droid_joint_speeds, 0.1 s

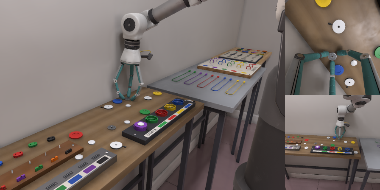R joints 66 51 -97 59 -91 57 71, 578 -404 13, 5 0 -100, -47 88 -2, 27, tips 0 -18 200, 19 10 199, -17 10 199. Torso joints 508. Base. Camera 21 338 374, 51 -78 -35, -82 -56 6

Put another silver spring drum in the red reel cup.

[0.00, 0.00, 0.00, 0.00, 0.00, 0.00, 0.00, 0.90, 0.000, 0.033, 0.000, -0.024, -0.008, -0.005, 0.030, -0.012, 0.000, 0.000, 0.000, 0.000, 0.00]
